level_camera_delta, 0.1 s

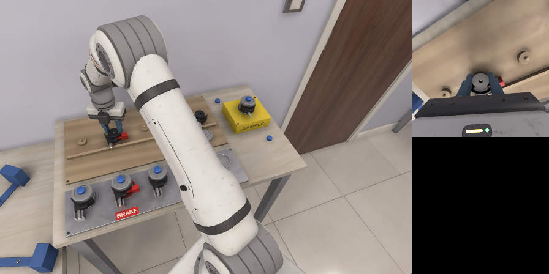R -290 679 593, 1 100 0, 100 -1 -3, 36. Base. Camera 1594, 5 76 65, 100 -6 0

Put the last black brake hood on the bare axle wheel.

R500494500500500500489 B500500500
